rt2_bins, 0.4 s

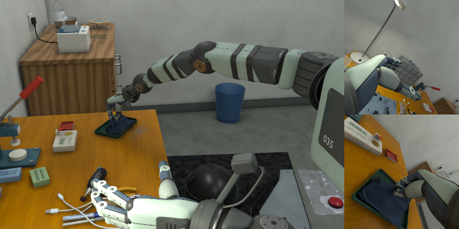R 569 -672 42, 14 -10 -99, 79 -59 17, 0, tips 13 32 106, 21 44 106, 5 45 106, -8 35 52. L 523 110 334, 32 -95 3, -95 -32 4, 81, tips 13 10 103, 18 -89 104, 3 -89 105, -11 -90 102. Camera 527 520 628, -13 -89 -44, -99 14 0

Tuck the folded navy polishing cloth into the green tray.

0 134 124 119 122 122 128 255 128 128 128 128 128 128 128 128 128 128 128 128 128 128 128 128 128 128 0 128 128 128 128 128 128 128 128 128 128 128 128
